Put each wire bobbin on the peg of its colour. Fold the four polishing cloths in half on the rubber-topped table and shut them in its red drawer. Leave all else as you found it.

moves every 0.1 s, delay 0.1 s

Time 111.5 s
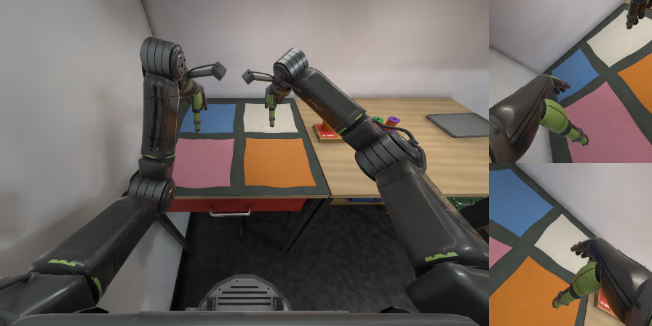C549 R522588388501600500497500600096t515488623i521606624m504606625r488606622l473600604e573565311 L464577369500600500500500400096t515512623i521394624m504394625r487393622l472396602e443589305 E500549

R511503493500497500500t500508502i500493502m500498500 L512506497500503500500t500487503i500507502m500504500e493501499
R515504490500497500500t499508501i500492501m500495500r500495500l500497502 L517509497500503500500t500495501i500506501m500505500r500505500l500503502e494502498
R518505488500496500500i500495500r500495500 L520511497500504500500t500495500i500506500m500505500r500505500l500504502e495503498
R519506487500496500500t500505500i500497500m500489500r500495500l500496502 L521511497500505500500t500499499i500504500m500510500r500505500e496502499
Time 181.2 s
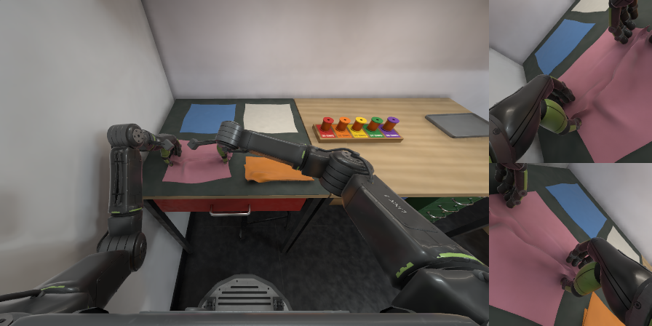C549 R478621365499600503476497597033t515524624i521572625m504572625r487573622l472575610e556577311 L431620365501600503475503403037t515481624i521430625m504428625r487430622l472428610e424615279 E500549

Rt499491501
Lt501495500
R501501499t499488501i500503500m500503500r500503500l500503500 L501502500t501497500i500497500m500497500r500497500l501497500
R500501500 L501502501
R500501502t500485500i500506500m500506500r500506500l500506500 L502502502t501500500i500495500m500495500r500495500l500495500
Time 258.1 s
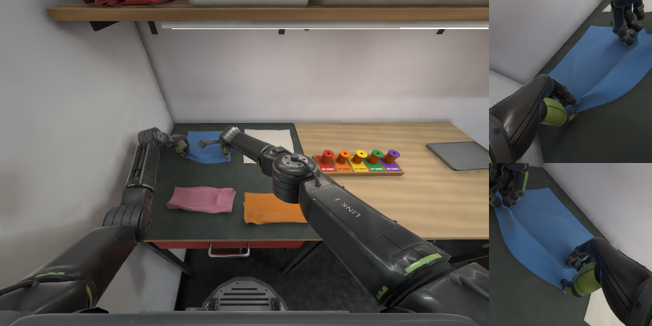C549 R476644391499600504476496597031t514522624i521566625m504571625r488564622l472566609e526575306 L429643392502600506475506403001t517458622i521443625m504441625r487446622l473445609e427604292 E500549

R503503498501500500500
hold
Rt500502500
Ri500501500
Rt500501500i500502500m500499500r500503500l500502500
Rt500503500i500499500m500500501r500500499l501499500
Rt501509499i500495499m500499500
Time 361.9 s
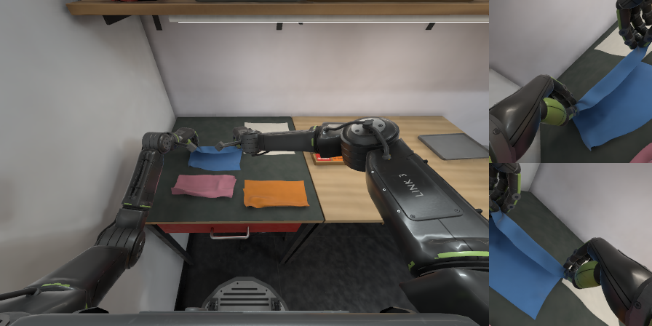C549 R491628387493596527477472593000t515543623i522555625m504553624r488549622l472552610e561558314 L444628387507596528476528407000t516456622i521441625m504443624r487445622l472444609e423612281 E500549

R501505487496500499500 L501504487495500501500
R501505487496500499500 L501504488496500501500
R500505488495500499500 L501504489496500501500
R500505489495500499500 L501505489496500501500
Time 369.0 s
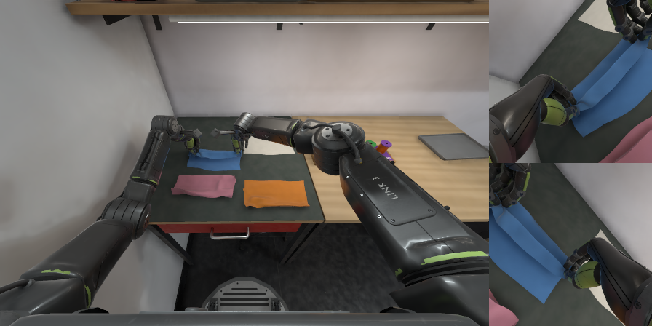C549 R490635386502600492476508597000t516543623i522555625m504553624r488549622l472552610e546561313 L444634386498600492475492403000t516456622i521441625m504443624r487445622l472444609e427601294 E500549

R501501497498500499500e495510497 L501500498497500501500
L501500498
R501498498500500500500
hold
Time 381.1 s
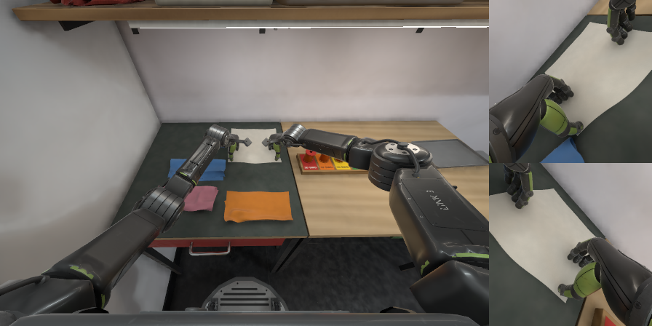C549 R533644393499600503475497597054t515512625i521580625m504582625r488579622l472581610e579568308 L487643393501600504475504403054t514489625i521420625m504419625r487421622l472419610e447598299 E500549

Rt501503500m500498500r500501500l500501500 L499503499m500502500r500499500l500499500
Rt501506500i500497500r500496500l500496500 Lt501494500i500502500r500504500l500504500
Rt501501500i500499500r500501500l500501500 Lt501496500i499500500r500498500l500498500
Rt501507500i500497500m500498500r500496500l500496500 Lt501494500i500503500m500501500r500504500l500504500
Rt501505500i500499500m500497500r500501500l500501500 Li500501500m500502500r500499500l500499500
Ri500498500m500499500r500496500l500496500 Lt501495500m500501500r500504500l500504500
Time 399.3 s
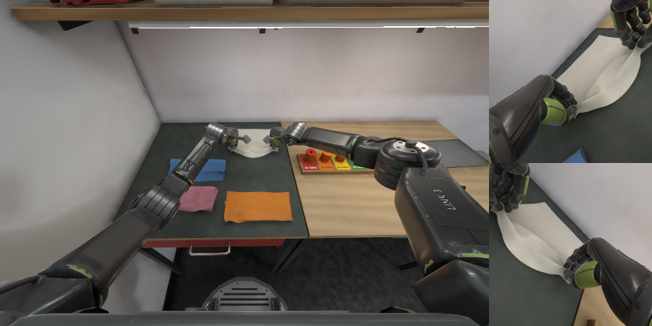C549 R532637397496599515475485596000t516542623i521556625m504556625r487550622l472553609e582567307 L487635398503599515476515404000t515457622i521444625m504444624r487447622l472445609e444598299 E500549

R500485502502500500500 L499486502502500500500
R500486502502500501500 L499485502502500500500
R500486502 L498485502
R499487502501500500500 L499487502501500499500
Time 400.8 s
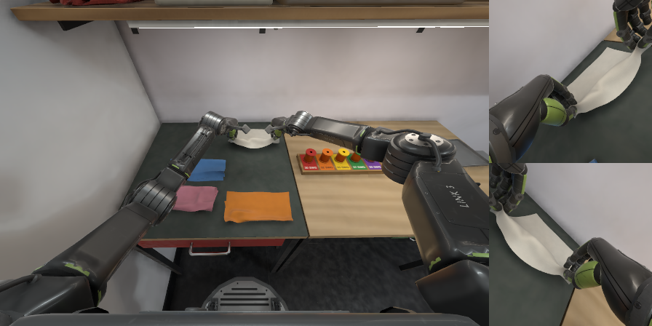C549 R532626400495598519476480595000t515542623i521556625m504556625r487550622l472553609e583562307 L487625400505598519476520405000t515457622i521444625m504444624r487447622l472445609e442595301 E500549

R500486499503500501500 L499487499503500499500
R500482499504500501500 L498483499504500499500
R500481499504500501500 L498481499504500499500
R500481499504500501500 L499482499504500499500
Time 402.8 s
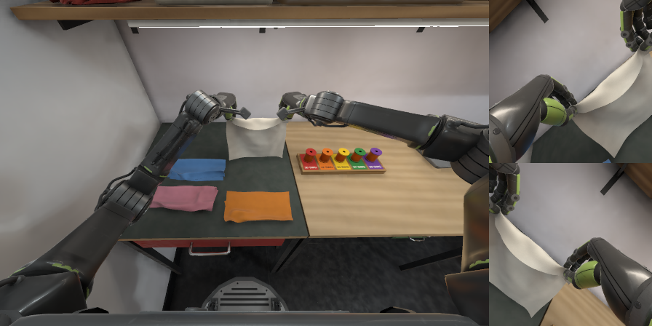C549 R534590386490591539477459588000t515542623i521556625m504556625r487550622l472553609e603550296 L487589386509591539478540411000t515457622i521444625m504444624r487447622l472445609e427593301 E500549

R500494479 L500494479
R500495479 L500495479
R500495479 L500495480
R499495480 L500495480
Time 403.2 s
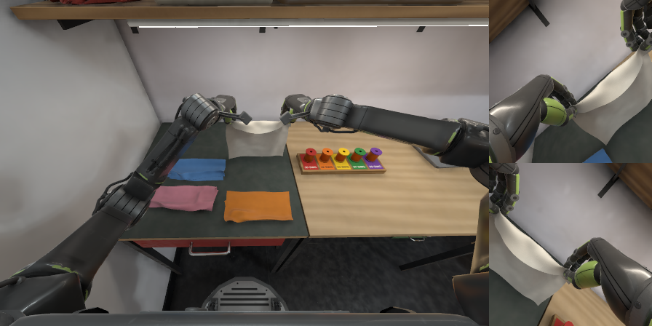C549 R534588377490591539477459588000t515542623i521556625m504556625r487550622l472553609e608549292 L488587377510591539478541411000t515457622i521444625m504444624r487447622l472445609e425595299 E500549

R499496480 L500496480
R500497480 L500497480
R500497481 L500498481
R500498481 L500498481
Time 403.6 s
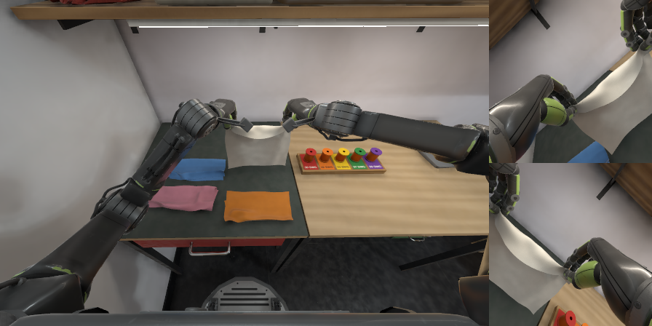C549 R535587368490591539477459588000t515542623i521556625m504556625r487550622l472553609e611549289 L488585369510591539478541411000t515457622i521444625m504444624r487447622l472445609e424597297 E500549

R500499481 L500499481
R499500481 L500499480
R499499481 L500499481
R500499481 L500499482
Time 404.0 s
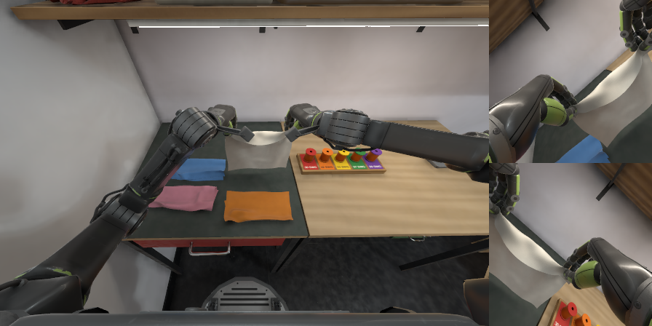C549 R535586360490591539477459588000t515542623i521556625m504556625r487550622l472553609e614549285 L488585360510591539478540411000t515457622i521444625m504444624r487447622l472445609e423599295 E500549

R500499482 L499499482e496501496
R499499484 L499499484
R499499486 L499499486
R500500487 L500500487
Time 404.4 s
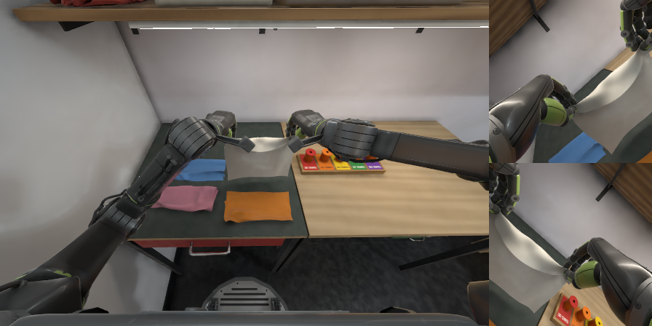C549 R535587354490591540477459588000t515542623i521556625m504556625r487550622l472553609e617550283 L488586354510591539478541411000t515457622i521444625m504444624r487447622l472445609e422601293 E500549

R499499488 L500499488
R499499489 L500498488
R499499489 L499498489
R499499491 L499499491
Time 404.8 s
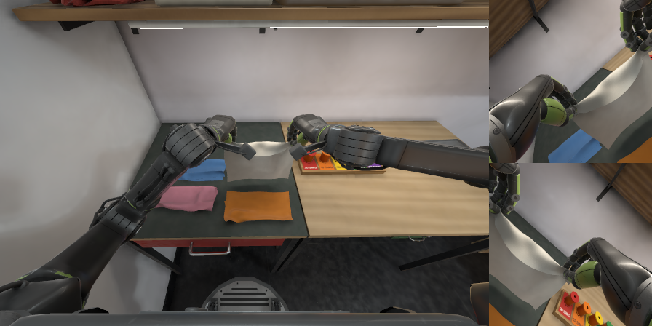C549 R535587349490591539477459588000t515542623i521556625m504556625r487550622l472553609e618550281 L488586349510591539478540411000t515457622i521444625m504444624r487447622l472445609e422602293 E500549

R499499493 L499500494
R499499495 L499499495
R499499495 L499499495
R499498495 L499499495
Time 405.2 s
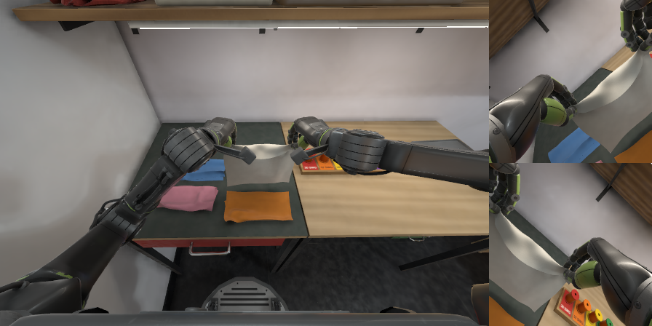C549 R535587346490591539477459588000t515542623i521556625m504556625r487550622l472553609e619550280 L488586347510592539478540411000t515457622i521444625m504444624r487447622l472445609e422603292 E500549

R499498496 L499499496
L499499497
R499499498 L500499498
hold
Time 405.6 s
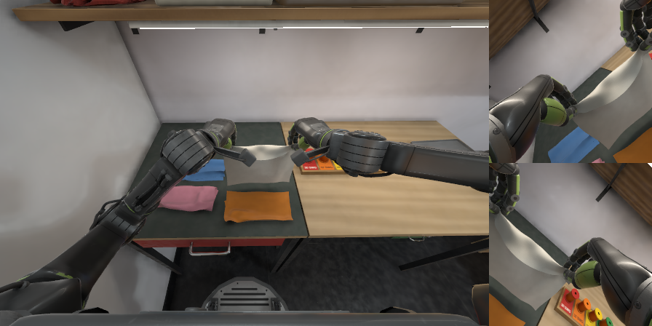C549 R535587345490591539477459588000t515542623i521556625m504556625r487550622l472553609e619550279 L488586345510592539478540411000t515457622i521444625m504444624r487447622l472445609e422603292 E500549

hold
hold
hold
hold
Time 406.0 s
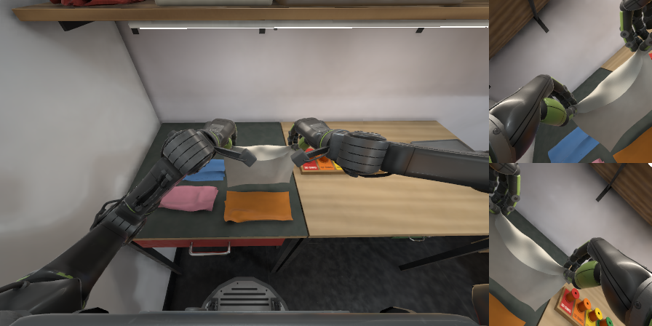C549 R535587345490591539477460588000t515542623i521556625m504556625r487550622l472553609e619550279 L488586345510592539478540411000t515457622i521444625m504444624r487447622l472445609e422603292 E500549

hold
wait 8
R499499499
R499500500 L499500500501500500500
R499502501501500500500 L499502502
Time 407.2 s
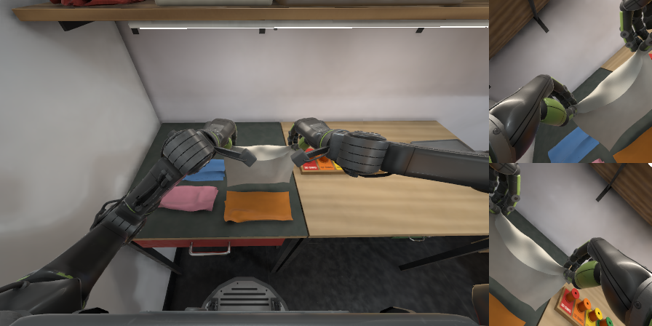C549 R535587345490591539477460588000t515542623i521556625m504556625r487550622l472553609e619550279 L488586345510592539478540411000t515457622i521444625m504444624r487447622l472445609e422603292 E500549

R499503502 L498504503501500499500
R499504503 L498506504
R499505504501500501500 L499506505501500500500
R499505505 L499507505501500500500
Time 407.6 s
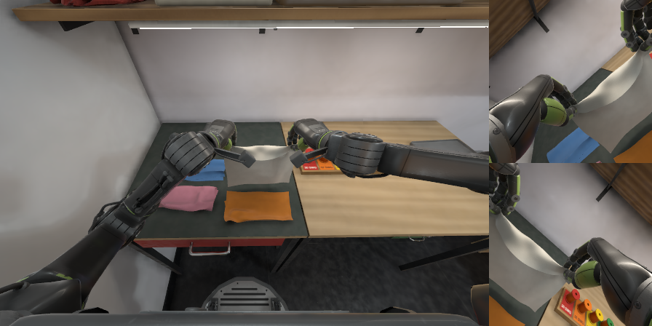C549 R535589346490591540477459588000t515542623i521556625m504556625r487550622l472553609e619551280 L488588347510591540478542412000t515457622i521444625m504444624r487447622l472445609e421604290 E500549

R499506506501500500500 L499507506
R499509508501500500500 L499509509501500499500
R499512511502500500500e496504505 L499512511502500499500
R499513513 L499514513
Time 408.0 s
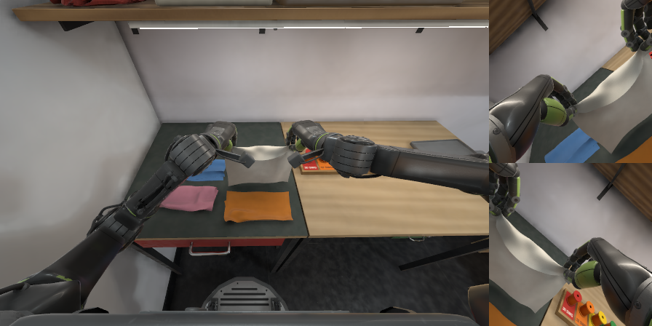C549 R535591349489591541477457588000t515542623i521556625m504556625r487550622l472553609e618553281 L488591350510591541478542412000t515457622i521444625m504444624r487447622l472445609e420605289 E500549

R499512513 L499513514501500500500
R499512514501500500500 L499513514501500500500
R500512515 L499512514
R500511515 L499511515
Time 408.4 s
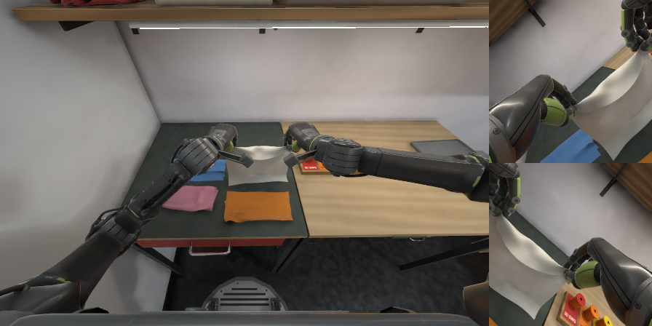C549 R535598356489590543477456587000t515542623i521556625m504556625r487550622l472553609e616556283 L488598357511590543478544413000t515457622i521444625m504444624r487447622l472445609e419607286 E500549

R499511515 L499511515
R499511516 L499511515
R499511515e494514505 L499511516
R500511515e493523503 L499511516
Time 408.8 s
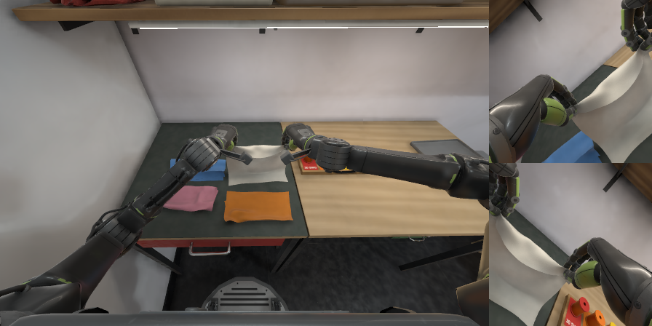C549 R535604364489590543477456587000t515542623i521556625m504556625r487550622l472553609e613559286 L488604364511590543478544413000t515457622i521444625m504444624r487447622l472445609e420607286 E500549

R500513516500501500500e493523503 L499512516
R500513516e491518505 L499512516
R499512516500500500500e491516505 L499512516
R499511516e490515505 L499512516500500500500e503496505
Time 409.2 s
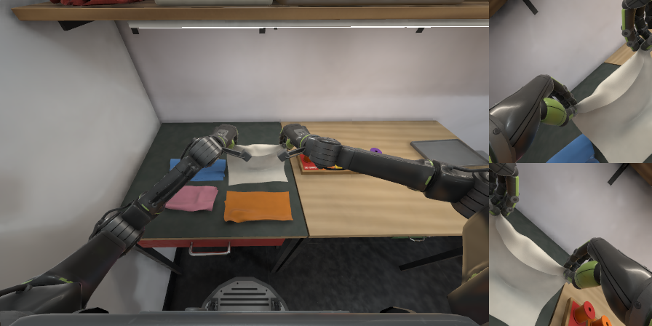C549 R535609370489590543478456587000t515542623i521556625m504556625r487550622l472553609e610567288 L488609371511590543478544413000t515457622i521444625m504444624r487447622l472445609e421607287 E500549

R499512516500500500500e490514505 L499513515
R499512515e490510506 L499512514
R499512513500500500500e490509506 L499511514500500500500
R500510513e490508506 L499510513
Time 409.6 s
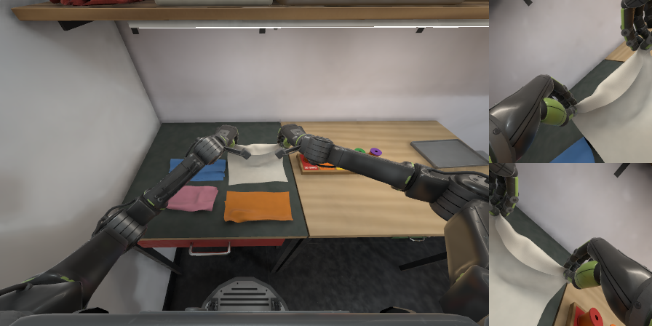C549 R535616378489590542478457587000t515542623i521556625m504556625r487550622l472553609e606573290 L488616379510590542478544413000t515457622i521444625m504444624r487447622l472445609e422606288 E500549

R500510512500500500500e490507506 L499511512
R500510511e491506506 L499511511499500500500
R499508510500500500500e491505506 L499508510
R499505507 L500505506
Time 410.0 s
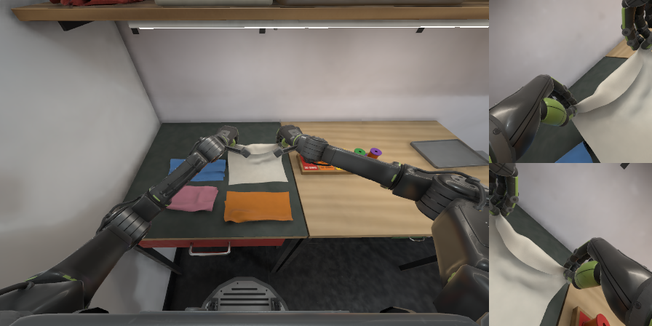C549 R535621384489590541477457587000t515542623i521556625m504556625r487550622l472553609e603576292 L488621385510590541478543412000t515457622i521444625m504444624r487447622l472445609e425605290 E500549

R499501503 L500502503
hold
R500499499
hold
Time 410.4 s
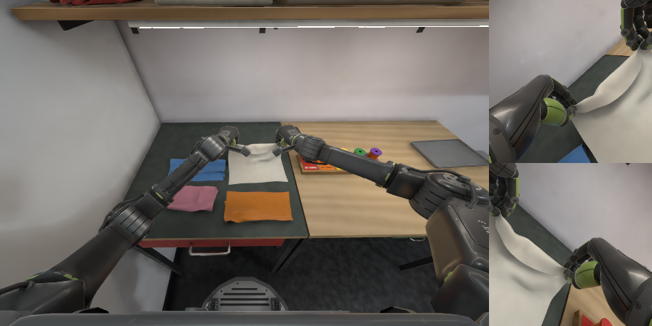C549 R535623387489590541477457587000t515542623i521556625m504556625r487550622l472553609e601577293 L488623387510591541477542412000t515457622i521444625m504444624r487447622l472445609e426605291 E500549

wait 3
R499499498499500499500 L499499498
R499499498498500499500 L499499497498500500500
R500500498496500499500 L498500494496500501500
R501501497494500498500 L499501492494500502500
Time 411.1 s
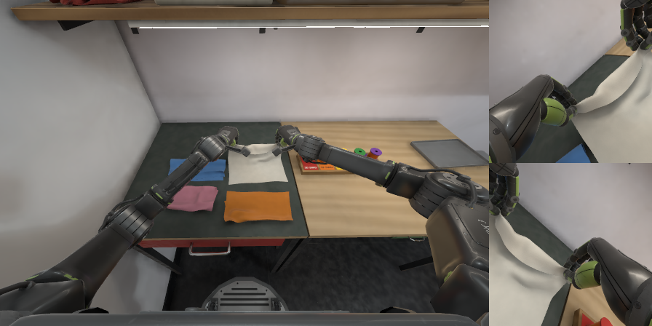C549 R535623386490591540477459588000t515542623i521556625m504556625r487550622l472553609e601576293 L488623387510591540478541412000t515457622i521444625m504444624r487447622l472445609e426605291 E500549

R500501496492500498500 L499502490492500502500
R500501495491500498500 L500501488491500502500
R500502493491500498500 L499502488491500502500
R499502491490500497500 L500502489490500502500
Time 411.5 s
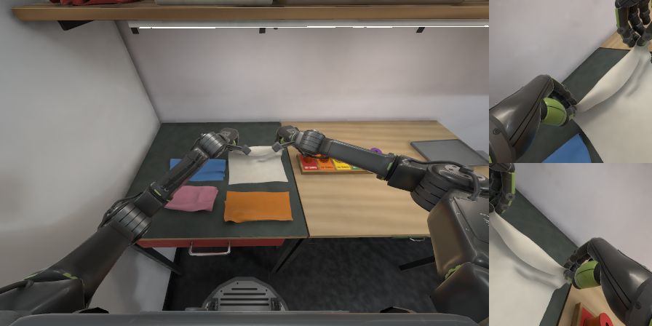C549 R536625385492595529476470592000t515542623i521556625m504556625r487550622l472553609e600571295 L488624383507595530477530408000t515457622i521444625m504444624r487447622l472445609e426604292 E500549

R499501490490500497500 L500501490489500503500
R499501490490500497500 L500501490489500503500
R499502489489500497500 L500502490490500502500
R499502489489500497500 L500502490490500502500
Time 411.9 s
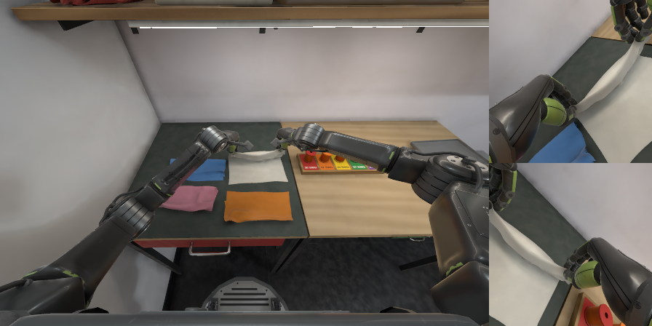C549 R536626380496599514475485596000t515542623i521556625m504556625r487550622l472553609e599567298 L488626378503599514476514404000t515457622i521444625m504444624r487447622l472445609e427601295 E500549

R499503490489500497500 L500502491489500503500
R499503491489500497500 L500502492489500503500
R499504491489500497500 L500503492489500503500
R499504491489500497500 L500503492489500503500
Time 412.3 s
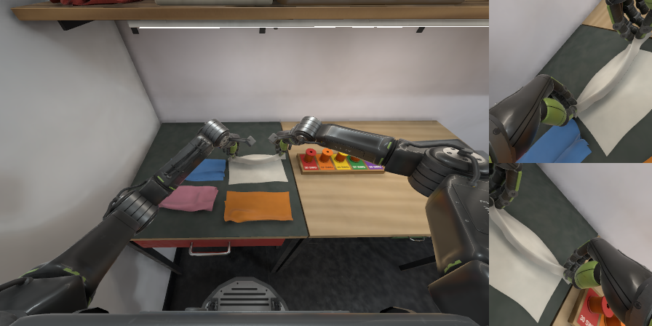C549 R536628376501600497475503597000t515542623i521556625m504556625r487550622l472553609e596564300 L488628374499600498476498403000t515457622i521444625m504444624r487447622l472445609e430599297 E500549

R499504491489500497500 L499504492489500503500
R499504491490500497500 L499504492489500502500
R499505491491500498500 L500503492491500502500
R499505491492500498500 L500504492492500502500
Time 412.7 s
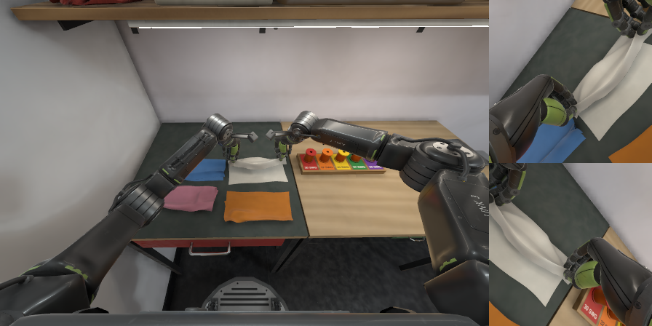C549 R536630371505598481476520595000t515542623i521556625m504556625r487550622l472553609e592563303 L488630370495598481476480405000t515457622i521444625m504444624r487447622l472445609e434596300 E500549

R499505491493500498500 L500504493493500502500
R499504492494500498500 L499503493495500502500
R499502494496500499500 L499502495497500501500
R499501496 L499501497498500500500
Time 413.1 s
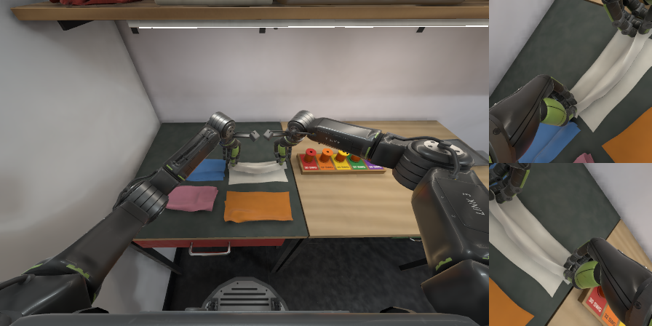C549 R536633368508595470476531592000t515542623i521556625m504556625r487550622l472553609e589564304 L488632366492595470477469408000t515457622i521444625m504444624r487447622l472445609e436594301 E500549

R500500498
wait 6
R500498499
hold
hold
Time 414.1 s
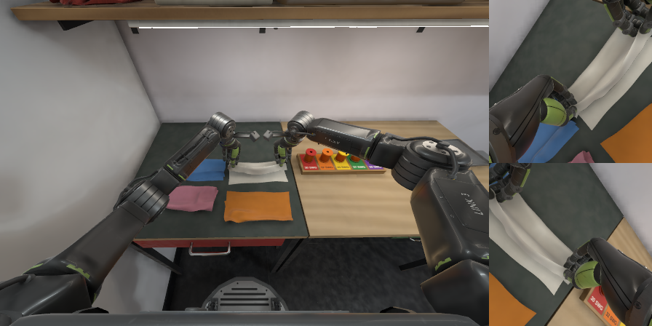C549 R536633367508595469476532592000t515542623i521556625m504556625r487550622l472553609e589564304 L488632366492595469477468408000t515457622i521444625m504444624r487447622l472445609e437594301 E500549

hold
hold
hold
R499499499
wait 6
L500500498
R499500498 L500501497
R499503496 L499503495
R499505494 L498505494
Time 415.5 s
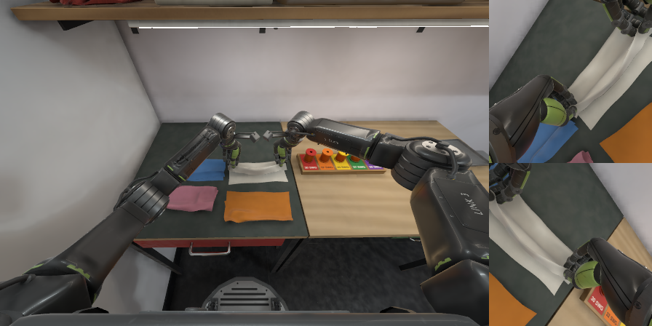C549 R535634367508595469476532592000t515542623i521556625m503556625r487550622l472553609e589564304 L488633365492595469477468408000t515457622i521444625m504444624r487447622l472445609e437595301 E500549

R499505493 L499506494
R499506493 L499507493
R500506494 L499507493
R500506495 L499506495
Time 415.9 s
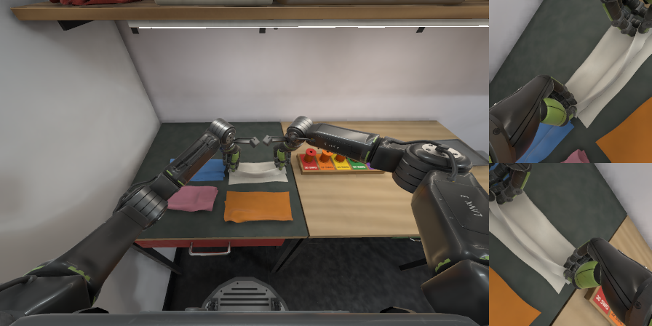C549 R535637364508595469476532592000t515542623i521556625m503556625r487550622l472553609e590566303 L488636363492595469477468408000t515457622i521444625m504444624r487447622l472445609e436597299 E500549

R500506496501500500500 L499505495501500500500
R500506496502500500500 L499505495502500500500
R499505496502500500500 L499504496502500499500
R499503497503500501500 L499503497503500499500
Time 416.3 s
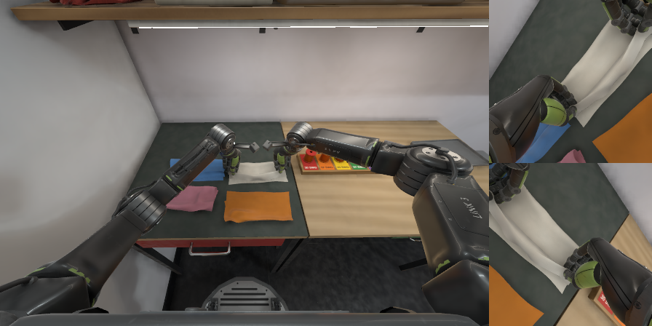C549 R535640363508595471476530592000t515542623i521556625m504556625r487550622l472553609e591567303 L488639361492595471477470408000t515457622i521444625m504444624r487447622l472445609e434599297 E500549

R500502498m501496499 L499502498
R500501498501500500500 L499500499501500500500
hold
L500499499
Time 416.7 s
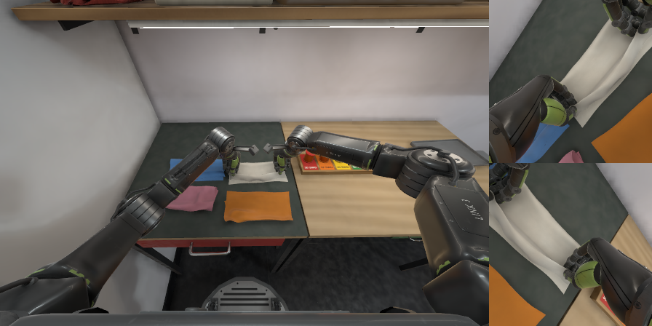C549 R535641363507596473476528593000t516542623i521556625m504556625r487550622l472553609e592568302 L488640361493596473477472407000t515457622i521444625m504444624r487447622l472445609e433601296 E500549

hold
hold
L499499499
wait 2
R500499499501500500500 L499499499501500499500
Lr500501500
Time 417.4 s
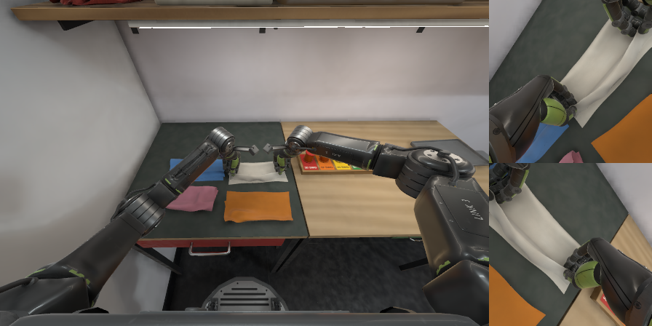C549 R535641363507596473476528593000t516542623i521556625m504556625r487550622l472553609e592568302 L488640361493596473477472407000t515457622i521444625m504444624r487447622l472445609e433601296 E500549

R500499498502500500500t501508497i499494498r500501500l500501500 L499499498501500500500t501494498i500505498m500501500r500499500l500499500
R499498498503500501500t500501499i500498499m500499499r500504500l500504500 L500498498502500500500t500502501i500501500m500499501r500496500l500496500
R499498498503500501500t500492501i500504500m500504500r500507500l500508500 L500498498504500499500t500509502i500496500m500495501r500492500l500493500
R499498498503500501500t500494501i500503500m500502500r500507500l501506500 L499499498504500499500t500509502i500497501m500497501r500494500
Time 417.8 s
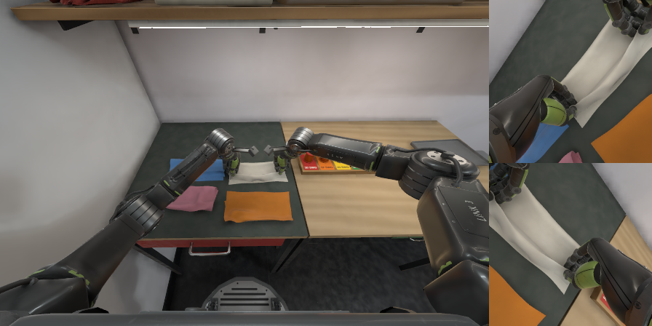C549 R535641362506597476476525594000t515541623i521556625m504556625r487553622l472555609e594568301 L488640361494597476476475406000t515458623i521443625m504443625r487445622l472443609e432602295 E500549

R500499497504500501500t499488501i500509500m500508500r500508500l500509500 L499499497504500499500t500513501i500492500m500493500r500492500l500493500e493501497
R500499498505500501500t500495501i500503501m500503500r500505500l500504500 L499498497505500499500t500505500i500497500m500498500r500497500l500497500
R500498498505500501500t500492500i500507500m500507500r500508500l500508500 L499498497505500499500t500507500i500494500m500494500r500494500l501493500
R500498497505500501500t500498500i500502500m500502500r500504500l500503500 L500499497505500498500t500503500i500498500m500497500r500497500l501496500
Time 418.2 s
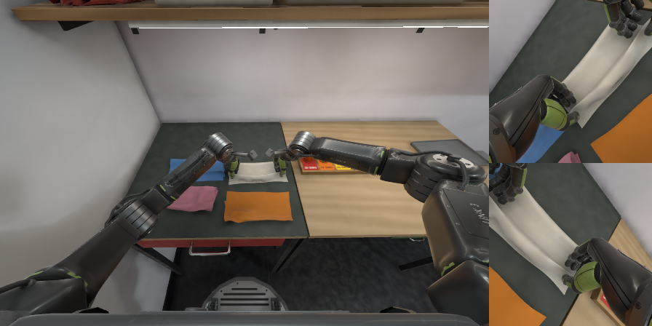C549 R535641362504598482475518595016t515531624i521562626m504562625r487561622l472564609e596568299 L488640361495598483476482405016t515469624i521437625m504438625r487437622l472436609e429603293 E500549

R500498497505500501500t500495500i500506500m500506500r500507500l500507500 L499498497505500498500t500506500i500495500m500494500r500494500l500494500
R499498497505500501500t500498500i500502500m500502500r500503500l500502500 L499497497505500499500t500502500i500498500m500498500r500498500l500498500
R499497497505500502500t500495500i500505500m500505500r500505500l500506500 L499497497505500499500t500505500i500495500m500495500r500495500l500495500
R500496497505500502500t500498500i500501500m500501500r500501500l500502500 L499497497505500499500t500503500m500497500r500497500l500497500
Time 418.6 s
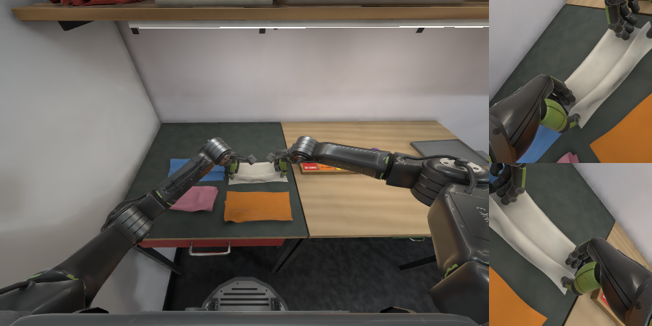C549 R535641362503599490475510596025t515527624i521567625m504567625r487568622l472569609e599569297 L488640360497600490476490404026t515473624i521433625m504433625r487432622l472431609e427605291 E500549

R500494497505500501500t500496500i500504500m500504500r500504500l500504500 L499495498504500499500t500504500i500496500m500496500r500496500l500496500
R499492498504500501500i500502500m500502500r500502500 L499493498504500499500i500497500l500497500
R500491498504500501500t500497500i500503500m500503500r500503500l500503500 L499491498504500499500t500503500m500498500r500498500
R500489498503500501500t500498500r500502500 L500490498503500499500
